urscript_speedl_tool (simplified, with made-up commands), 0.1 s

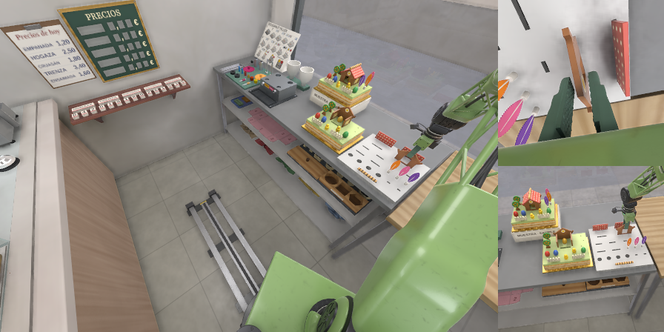R 816 702 616, 0 100 0, 82 0 57, 21. Camera 760, 0 79 62, 100 0 0

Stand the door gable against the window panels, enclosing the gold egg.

speedl(in_tool([0.000, 0.000, 0.004, 0.00, 0.00, 0.00]), a=5)
rq_move(238)
